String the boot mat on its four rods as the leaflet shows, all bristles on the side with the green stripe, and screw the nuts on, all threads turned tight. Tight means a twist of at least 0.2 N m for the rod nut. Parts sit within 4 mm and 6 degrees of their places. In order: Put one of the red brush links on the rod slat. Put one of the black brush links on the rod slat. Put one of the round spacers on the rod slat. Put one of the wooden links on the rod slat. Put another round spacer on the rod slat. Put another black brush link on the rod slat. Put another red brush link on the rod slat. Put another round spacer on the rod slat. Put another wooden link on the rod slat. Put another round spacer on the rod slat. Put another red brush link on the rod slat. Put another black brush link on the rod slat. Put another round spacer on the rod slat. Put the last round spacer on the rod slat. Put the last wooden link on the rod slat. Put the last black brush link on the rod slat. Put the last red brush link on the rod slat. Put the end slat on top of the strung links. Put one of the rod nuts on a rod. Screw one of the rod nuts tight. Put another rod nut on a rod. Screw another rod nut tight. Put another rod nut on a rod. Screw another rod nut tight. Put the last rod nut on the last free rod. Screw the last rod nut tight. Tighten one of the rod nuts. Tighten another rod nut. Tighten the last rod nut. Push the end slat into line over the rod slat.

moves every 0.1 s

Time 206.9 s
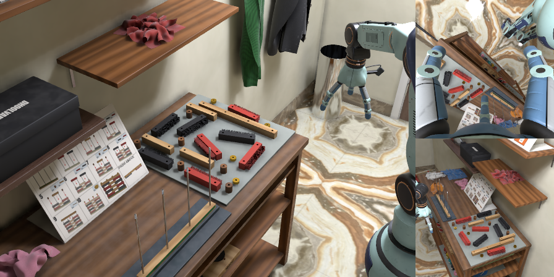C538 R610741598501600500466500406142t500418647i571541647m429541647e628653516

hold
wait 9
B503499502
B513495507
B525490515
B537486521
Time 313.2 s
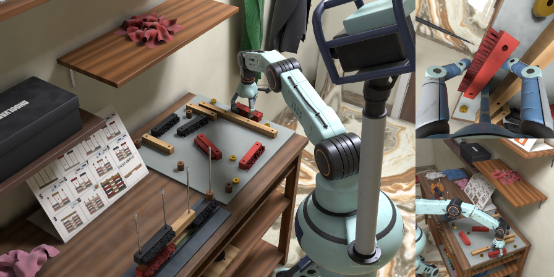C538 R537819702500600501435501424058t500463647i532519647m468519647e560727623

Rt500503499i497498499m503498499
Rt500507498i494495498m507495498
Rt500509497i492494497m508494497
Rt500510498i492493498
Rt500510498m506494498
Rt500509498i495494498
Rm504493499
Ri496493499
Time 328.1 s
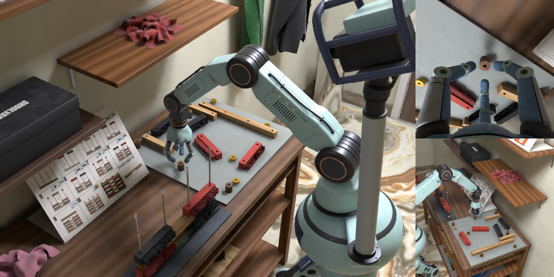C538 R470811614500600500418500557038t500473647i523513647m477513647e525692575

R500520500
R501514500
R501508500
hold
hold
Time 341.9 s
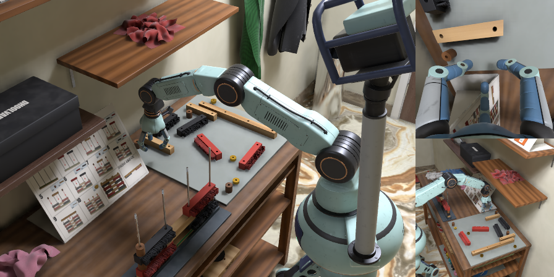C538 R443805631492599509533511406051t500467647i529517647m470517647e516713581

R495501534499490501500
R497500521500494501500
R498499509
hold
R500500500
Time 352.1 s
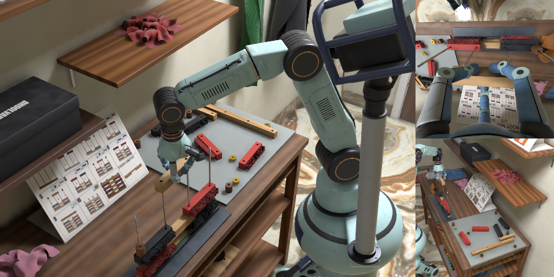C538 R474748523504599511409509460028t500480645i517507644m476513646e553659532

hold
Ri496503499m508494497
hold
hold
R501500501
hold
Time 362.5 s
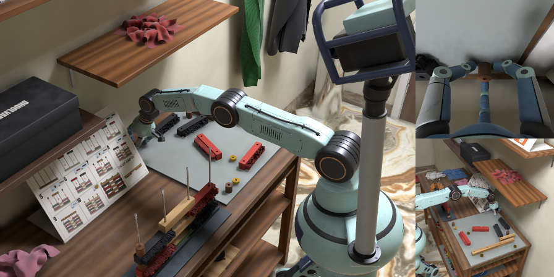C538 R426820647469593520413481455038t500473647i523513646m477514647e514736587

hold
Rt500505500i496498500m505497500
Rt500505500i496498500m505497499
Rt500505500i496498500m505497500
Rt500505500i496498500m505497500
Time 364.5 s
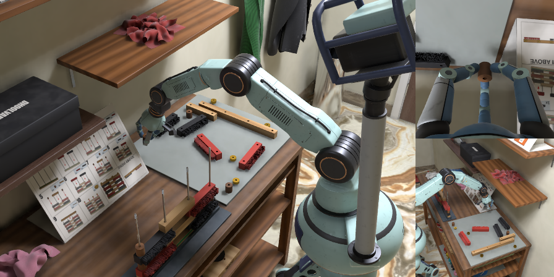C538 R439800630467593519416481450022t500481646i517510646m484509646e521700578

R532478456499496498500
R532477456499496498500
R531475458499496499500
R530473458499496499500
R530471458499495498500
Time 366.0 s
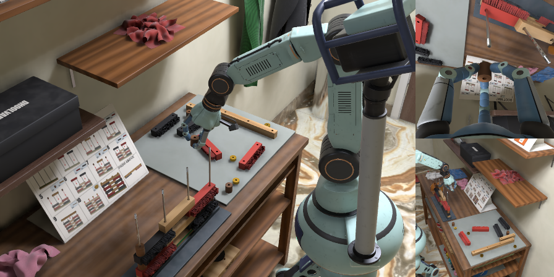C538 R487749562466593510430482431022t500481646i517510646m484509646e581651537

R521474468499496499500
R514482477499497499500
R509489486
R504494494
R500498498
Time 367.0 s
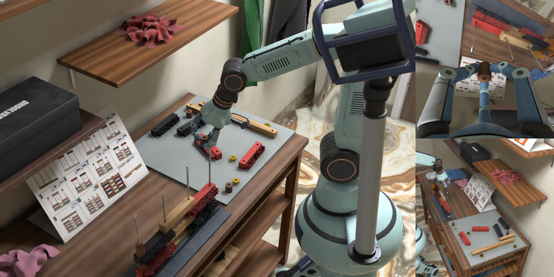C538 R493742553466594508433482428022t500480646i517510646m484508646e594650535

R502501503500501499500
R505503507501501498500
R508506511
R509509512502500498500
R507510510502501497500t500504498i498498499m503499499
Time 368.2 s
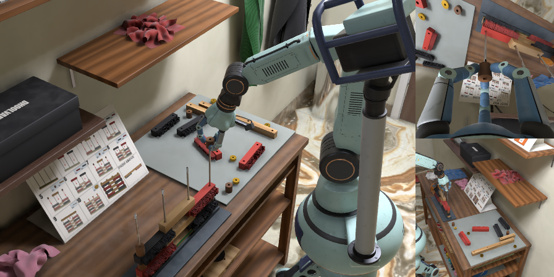C538 R498748559471595511431487429022t500481646i518510646m484509646e593650535

R500503500
R500505500
R500505500
R499505500
R499505500
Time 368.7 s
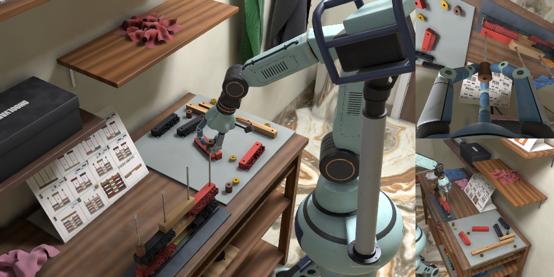C538 R498751559471595511431487429022t500481646i518510646m484509646e591650535

R500505500
R501505500
R500504500
hold
hold
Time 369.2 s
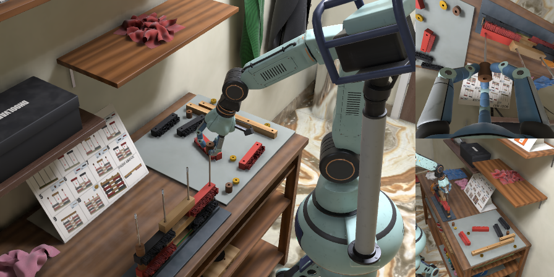C538 R498753559471595511431487429022t500481646i518510646m484509646e590650535

hold
R501505501495499500500
R501512502490498501500
R500521503483497502500
R500529503477496503500t500503499i496498499m502497499
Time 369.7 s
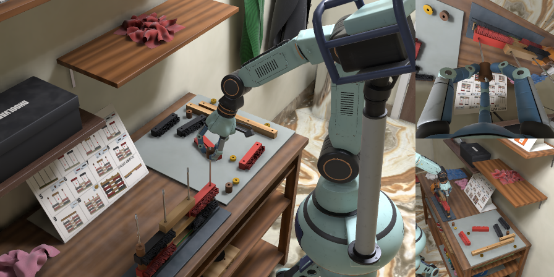C538 R498758559470595495433475430022t500481646i518510646m484510646e585651536

R499533504478497503500
R499536504481497503500
R499542502488498503500
R499545501495499502500
R499539500
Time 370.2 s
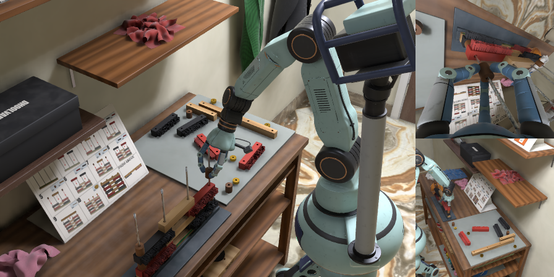C538 R498782560467588467437453438022t500482646i518510646m483509647e563656549

R500533500
R500520500
R500510500
Rt500502500m504497498
hold
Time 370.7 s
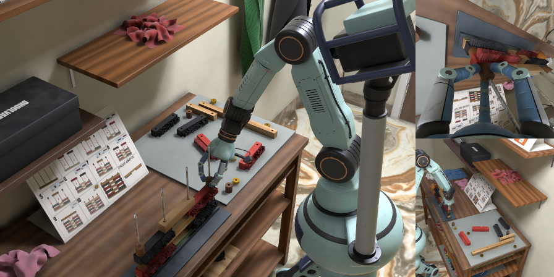C538 R498789560467588467437453438022t500482646i518510646m483509647e556660553

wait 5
Rt500501500i496499498m504498498
Ri498500499m502499499
Rt500499500i501500500m499500500
Rt500497500i503501500m497501500
Rt500494500i504502500m496502500
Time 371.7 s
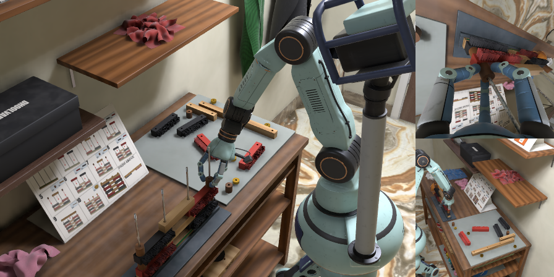C538 R498789560467588467437453438024t500482645i519511647m482510647e556660553

Rt500491501i506504500m494503500
R500500500t500489502
Rt500489502i502501500m497502500
Rt500489503
Rt500488503
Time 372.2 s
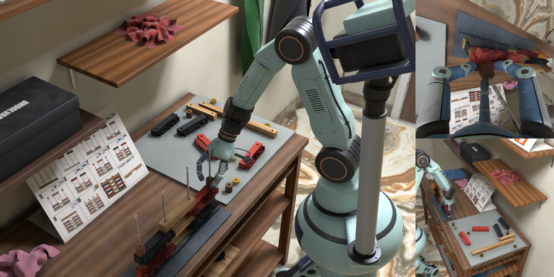C538 R498789560467588467437453438038t500474646i524514647m476513647e556660553

Rt500500501
Rt500504499
Rt500505499
hold
R500494500
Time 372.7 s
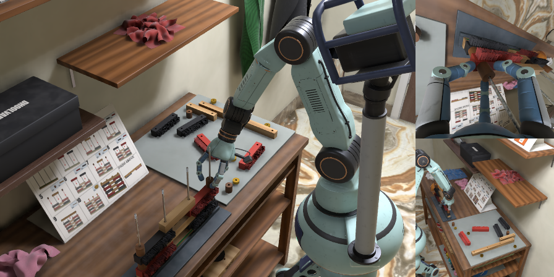C538 R498789560467588467437453438039t500472647i524513646m476514647e556660553

R499486500
R499472499
R500458499
R501447500
R501441500
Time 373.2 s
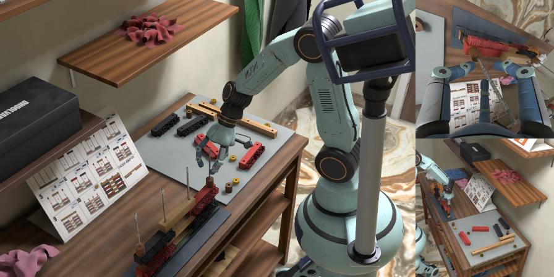C538 R498771560466588467437453438039t500472647i524513646m476514647e569654545

R500441500
R501443502t500497500i503502500m497502500
R507456511500501498500t500485500i513508500m487508500
R514473521501502496500t500483500i515509500m485509500
R521494531502502495500
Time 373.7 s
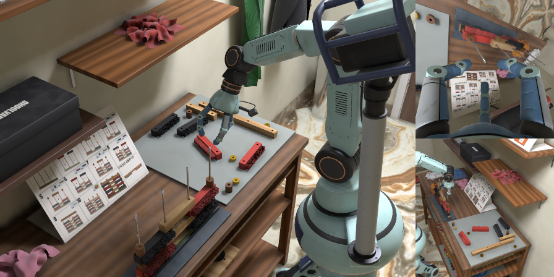C538 R501745565468590469435456438061t500461647i533519647m467519647e583651536

R526513539504503494500t500494500
R527528541504504493500
R527536541505505492500
R526540539505505492500
R525541537505504493500
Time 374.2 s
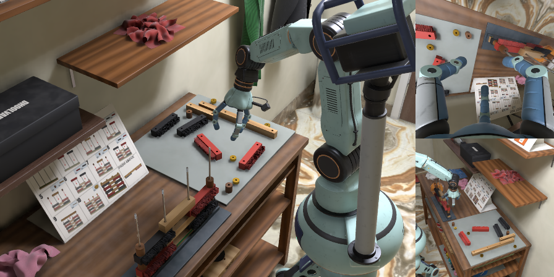C538 R515757584477595477426468441074t500455647i539522647m461523647e576652543

R525543536506504493500
R525544536506505492500
R525546536506505492500
R524546536506505493500
R524545535507505493500
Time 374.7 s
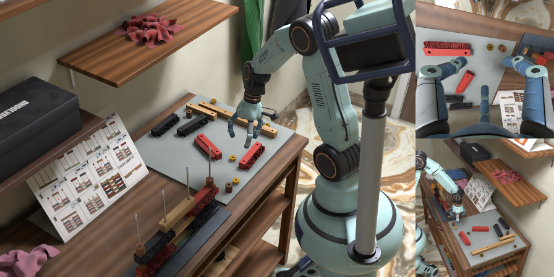C538 R530783607489599488418484446074t500455647i539522647m461523647e565658561

R525545535507505493500
R523543533506504494500
R520538529506504495500
R515529522505503496500
R510519514503502497500
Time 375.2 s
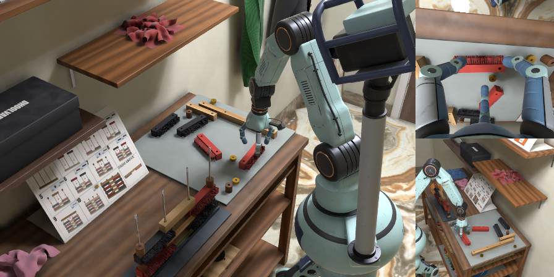C538 R542803623498600498413498451074t500455647i539522647m461523647e559668579

R505510507502501498500
R502504502
hold
hold
hold
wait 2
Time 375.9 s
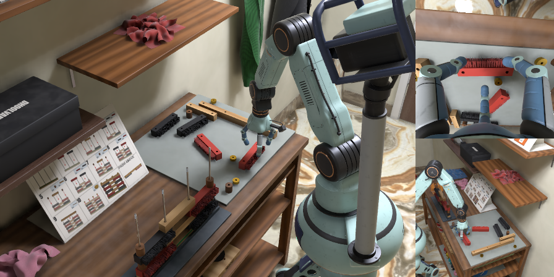C538 R543806625500600500412500452074t500455647i539522647m461523647e558669581

R498504501
R497509502
R496516502500499500500
R496521502
R497523502
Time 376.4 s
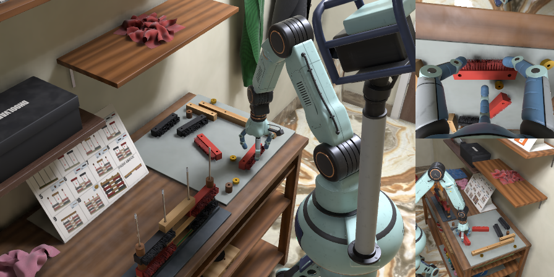C538 R541813626500600500413500451074t500455647i539522647m461523647e555674586

R498520501
R499515501
R500509500
hold
hold
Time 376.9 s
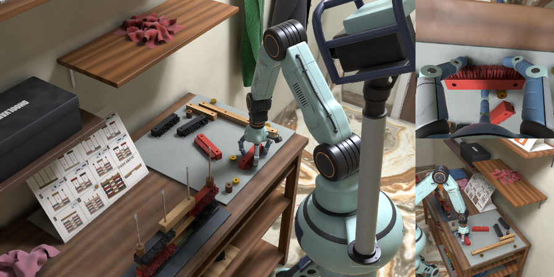C538 R541820626500600500413500451074t500455647i539522647m461523647e553678590

hold
Rt500512500i490494500m510494500
Rt500504499i496498499m504497499
Rt500504500i497498500m503498500
Rt500505500i496498500m505497500
Rt500504500m504498500
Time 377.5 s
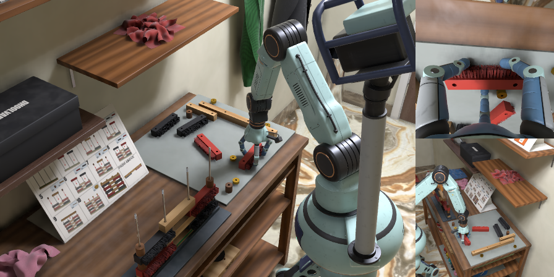C538 R541819626500600500413500451061t500462647i534519646m466519647e553678590

Rt500505500m505497500
Rt500502500i498499500m503498499
Rt500505499i494497499m508495498
Rt500507498i491496498m511493497
hold
Rt500508498i491497498m512492497
Ri492498498
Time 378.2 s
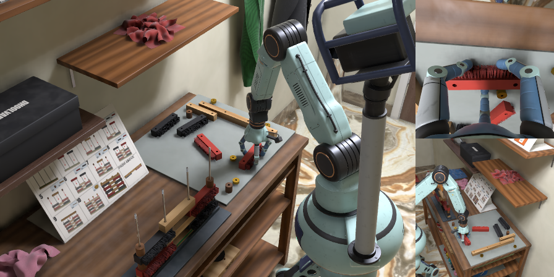C538 R541819626500600500413500451053t500467646i529515646m468519647e553678590

Ri492499498m511493497
hold
hold
R500493500
R499484499i492501498m511492497
R495471495
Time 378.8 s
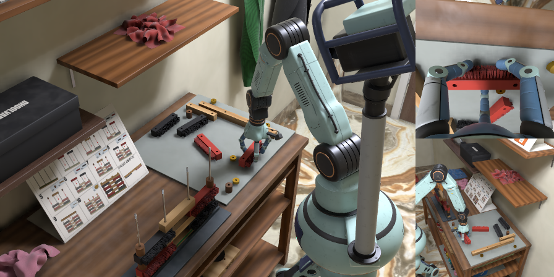C538 R540815626500600500413500451052t500467646i528516646m467519647e554676588

R489461490
R478457482
R470459474500501500500i494496498m513493496
R464464469
R460468466
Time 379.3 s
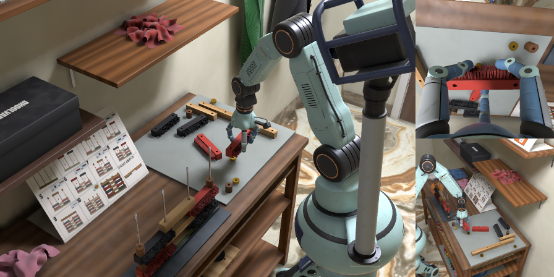C538 R526793613500600501412501452052t500467646i529514646m468519647e557664569

R458470464499501500500i492499498m511493497
R459472462
R459474461499501501500
R459475460
R461475459
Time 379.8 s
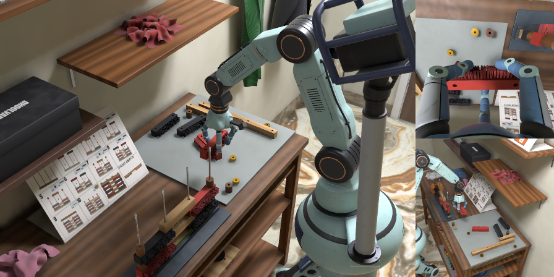C538 R503778592500600501411501454051t500468646i528514646m468519647e557659554

R461475457499501501500i492501499m511492497
R462476456
R464476456
R466476454499501500500
R467477452
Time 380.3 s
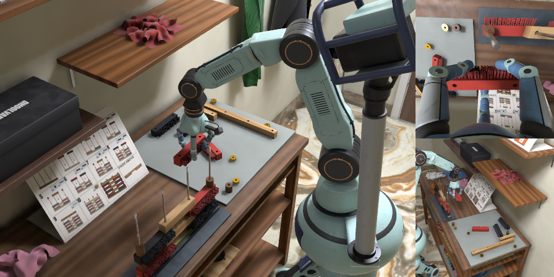C538 R484764567500600501410501455051t500468646i528515646m467519647e557658545

R469477451
R470477450499501501500
R472479449
R474480448
R475480447499501500500
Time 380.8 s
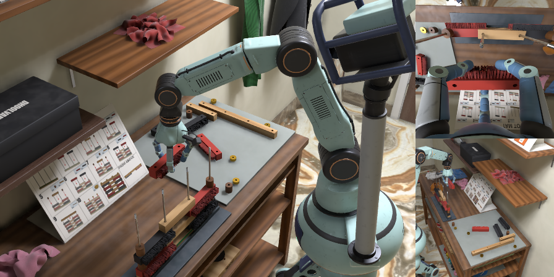C538 R470753542500600501410500456051t500468646i527515646m467519647e552660538

R477481447
R479483445
R480485444499501501500
R482487448i493501498m511491497
R484489453
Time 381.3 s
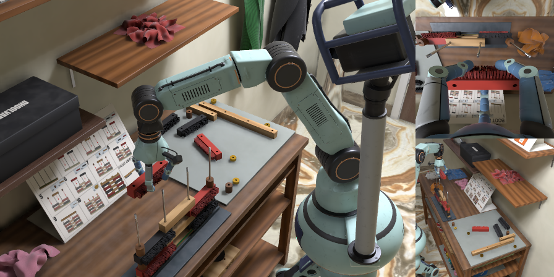C538 R457743509499600501409500458051t500468646i527515646m466518647e543665529

R489493467499500500500
R494497480i495497498m513494496
R497499491
hold
hold
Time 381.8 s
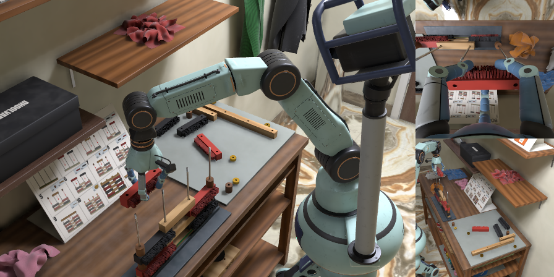C538 R455742501500600500409500458051t500468646i528513646m468519647e538668525

Ri493500498m511492497
hold
hold
hold
hold
R503501498
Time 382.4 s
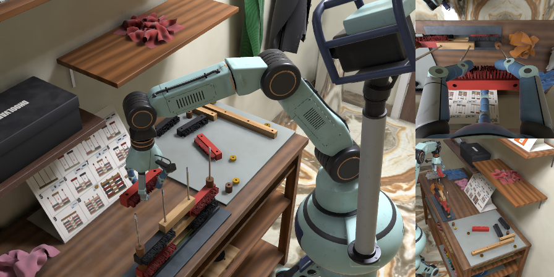C538 R455742501500600500409500458051t500468646i528513645m467519647e539668525

R506503496500501500500i493501499m511492497
R509506494
R511509493500501501500
R508510494
R505509497
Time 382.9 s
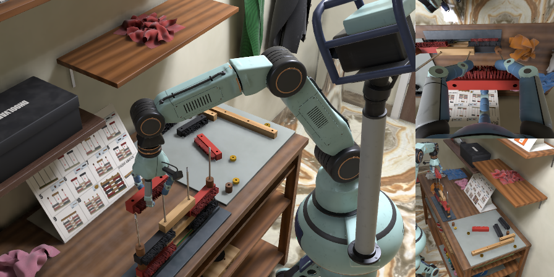C538 R459746498498600500408499460051t500468646i527514646m467519647e542666524

R502507499
R501504500
hold
R500500500
hold
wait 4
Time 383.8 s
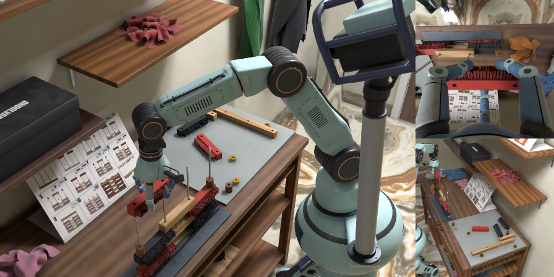C538 R460748498499600500408499460051t500468646i527514646m467519647e542666524

R500501500501500500500
R500503500502499500500
R500504499502499501500
R500505500
R500505500
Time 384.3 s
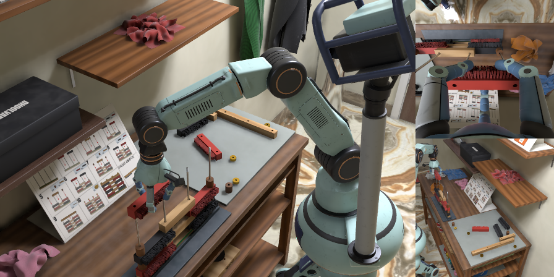C538 R460750498498600503409499459051t500468646i527514646m467519647e542666524

R500505500
R500505500
R500505500
R500504500
hold
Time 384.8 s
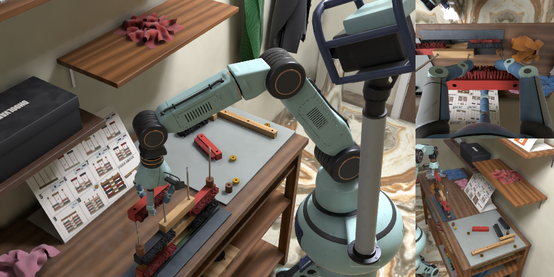C538 R460753498498600503409499459051t500468646i527514646m467519647e541667523

hold
Ri493501498m511491496
hold
R500504500
R500510500i495498499m513494497
R500520500500500499500
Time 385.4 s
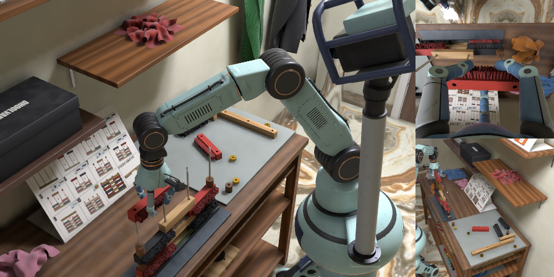C538 R460754498498600503409499459051t500468646i526514645m466518647e540667523

R500532500499500499500
R499538500
R500542501499500500500i493500498m511492497
R500540501
R500532500
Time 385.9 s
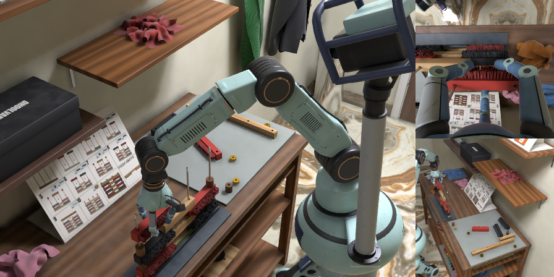C538 R460776498499600501409500459050t500468646i527513645m467519647e534672522

R500522500500500500500
R500513500
R500505500
R500501500
hold
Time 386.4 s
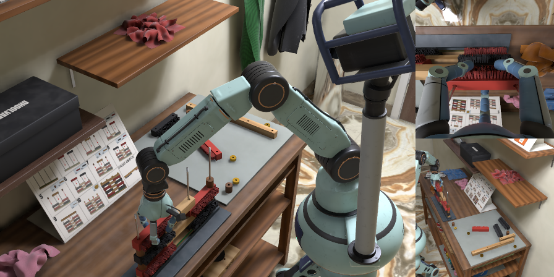C538 R460782498499600501409500459050t500468646i527513645m467519647e531675521

Ri493501499m511491497
hold
Rt500502499i497501499m506495498
Rt500499500i500499500m501500500
Rt500498500i502501500m499501500
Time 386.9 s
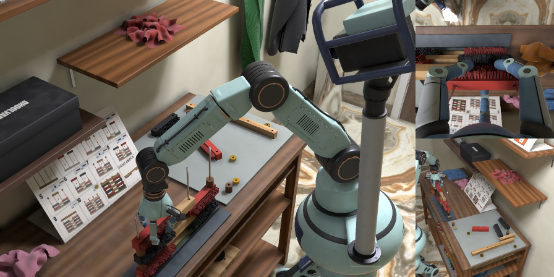C538 R460782498499600501409500459052t500467646i527513646m466520647e531675521

Rt500496500i504502500m497502500
Rt500490500i510507500m493504499
Rt500488500i510508500m493504499
Rt500492501i507506501m498501500
Rt500498501i503504501m501499500
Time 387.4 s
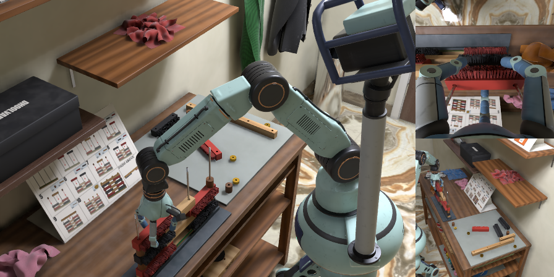C538 R460782498499600501409500459073t500455646i537520646m460523647e531675521

hold
Rt500501500
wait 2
R500493500
R500483500
R500468500
